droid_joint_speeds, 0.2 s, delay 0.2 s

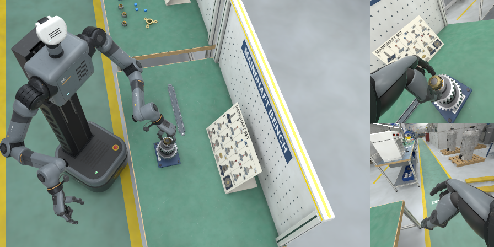R joints -12 40 18 124 20 -74 94, 514 -502 318, 62 25 -74, 29 -95 -8, 48, tips 17 2 124, 28 90 125, 6 44 75, -13 40 66. L joints 30 23 -42 97 5 -81 72, 621 77 179, 5 -14 -99, -95 -33 0, 29, tips 17 -15 123, 26 -77 125, 6 -43 74, -13 -40 66. Torso joints 774. Base. Camera 1062 -663 1922, -21 44 -87, 85 52 6

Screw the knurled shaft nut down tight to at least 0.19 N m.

[0.00, 0.00, 0.00, 0.01, 0.00, 0.00, 0.00, 0.50, 0.000, 0.000, 0.000, 0.000, 0.000, 0.000, 0.000, 0.000, 0.000, 0.000, 0.000, 0.000, 0.00, 0.00, 0.00, 0.01, 0.00, 0.00, 0.00, 0.79, 0.000, -0.012, 0.000, -0.002, -0.018, 0.002, 0.000, 0.000, 0.000, 0.000, 0.000, 0.000, 0.000, 0.000, 0.000, 0.00]
